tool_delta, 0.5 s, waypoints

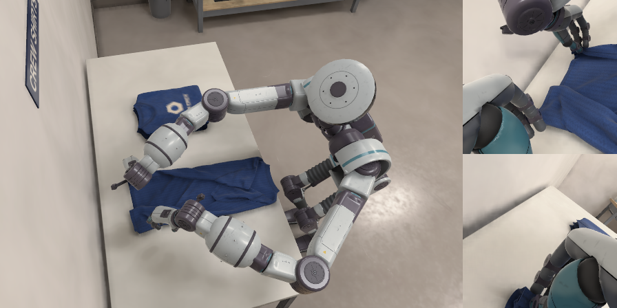R -352 1459 878, -2 99 10, -35 -10 93, 0, tips 22 50 152, 30 69 154, 6 68 153. L -172 1385 612, 0 100 0, 94 0 -33, 40, tips 21 -28 153, 30 -88 155, 6 -88 155. Base. Camera 1509, 5 82 57, 100 -6 0

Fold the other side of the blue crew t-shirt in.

R505478498507500500500t501516494i499488496m500496498 L500500500500500500501t500500500i500501500m500501500 B500500500
